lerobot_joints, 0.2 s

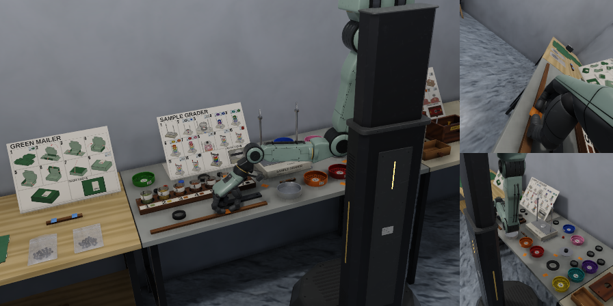R joints -83 4 91 7 -57 -11, 106 537 7, 0 3 -100, -4 100 3, 4, tips 22 38 128, 24 70 130, 8 53 86, -14 49 76. Torso joints 667. Base. Camera -1335 847 957, 88 -21 -42, -26 -96 -6
{"j1.pos": -82.8, "j2.pos": 4.3, "j3.pos": 91.0, "j4.pos": 7.4, "j5.pos": -57.0, "j6.pos": -11.5, "grip.pos": 4, "thumb_x.pos": 22.1, "thumb_y.pos": 38.1, "thumb_z.pos": 128.3, "index_x.pos": 24.3, "index_y.pos": 69.9, "index_z.pos": 130.3, "middle_x.pos": 7.9, "middle_y.pos": 52.6, "middle_z.pos": 85.8, "ring_x.pos": -13.5, "ring_y.pos": 48.7, "ring_z.pos": 76.2, "t1.pos": 666.7, "forward.pos": 0.0, "left.pos": 0.0, "turn_left.pos": 0.0}

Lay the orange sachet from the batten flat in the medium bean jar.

{"j1.pos": -82.8, "j2.pos": 4.2, "j3.pos": 90.5, "j4.pos": 7.3, "j5.pos": -56.8, "j6.pos": -11.5, "grip.pos": 1, "thumb_x.pos": 22.1, "thumb_y.pos": 40.0, "thumb_z.pos": 128.3, "index_x.pos": 24.3, "index_y.pos": 67.0, "index_z.pos": 130.2, "middle_x.pos": 7.8, "middle_y.pos": 52.7, "middle_z.pos": 83.5, "ring_x.pos": -13.5, "ring_y.pos": 48.7, "ring_z.pos": 73.9, "t1.pos": 666.5, "forward.pos": 0.1, "left.pos": 0.0, "turn_left.pos": 0.0}
